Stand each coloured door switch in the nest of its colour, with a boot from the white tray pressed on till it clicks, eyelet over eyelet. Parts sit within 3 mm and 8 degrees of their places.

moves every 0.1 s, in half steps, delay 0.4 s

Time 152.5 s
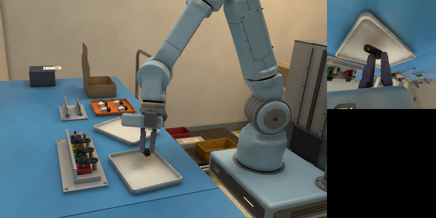C519 R491593438495594468598499482013e544483474

R420482526500574500500e485512458
R421484528500574500500e482516453
R423484527500574500500e479520445
R423484527501574502500
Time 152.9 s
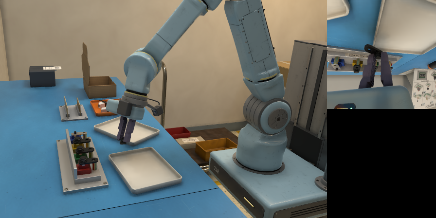C519 R474588444478594475574500433012e544483470

R423484527501574502500
R425488526500572500500
R435504520500566500500
R450520510500554500500
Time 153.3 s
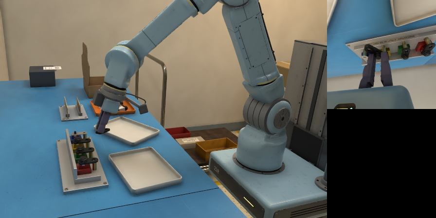C519 R457584450469594491527500404012e540486459

R472518503500532500500
hold
hold
R501500502
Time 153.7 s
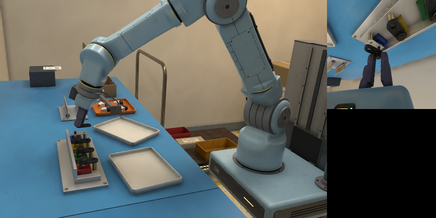C519 R442583455468594508476500403012e532495445

R500502500500502500500
R500504500500506500490
R500508500500510500500
R498510501500510500500
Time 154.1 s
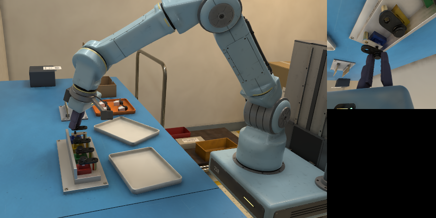C519 R439585455468594511467500406015e528500441

R500512500500506500500
R500514500
R500514500
R500512500
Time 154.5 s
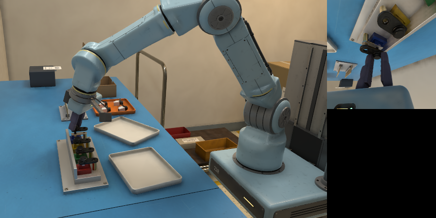C519 R439586455469594513462500407016e528501440

R500514500
R500514500
hold
hold
